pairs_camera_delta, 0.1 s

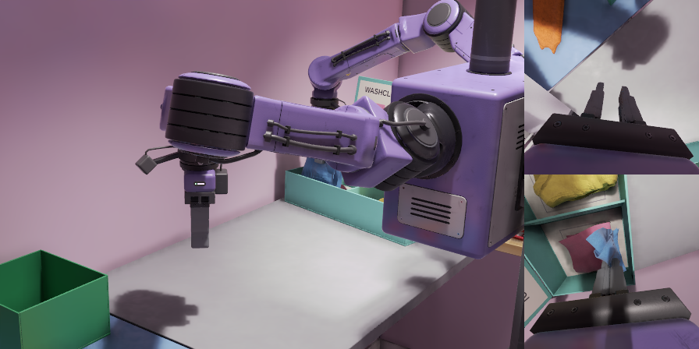R 150 -42 1873, -2 96 29, -75 18 -63, 5. L -104 104 1255, -2 96 29, -9 -29 95, 29. Base. Camera 625, 2 -96 -29

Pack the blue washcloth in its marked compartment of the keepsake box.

R: position x=+8 y=+18 z=+13 rotation rx=+0.0 ry=+0.1 rz=+0.1 grip=-5 | L: position x=+0 y=+0 z=+0 | base forward=+0 left=+0 turn_left=+0.0
